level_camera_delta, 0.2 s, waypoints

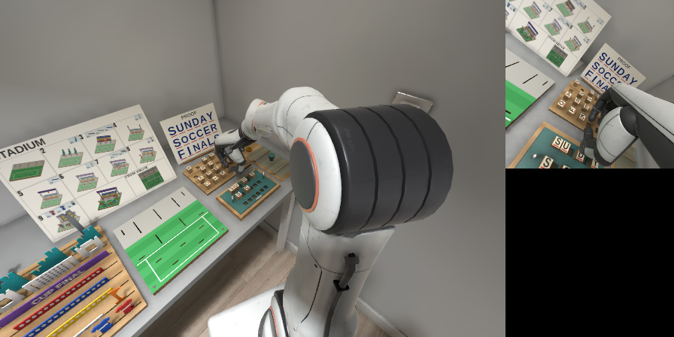R -81 566 578, 1 100 -2, -71 2 71, 5, tips 25 47 155, 26 86 157, 8 62 105, -14 57 94, -30 55 84. Camera 637, 0 70 72, 100 0 0

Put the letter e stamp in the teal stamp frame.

R465505533501499501499t500500500i500499500m500501500r500500500l501500500
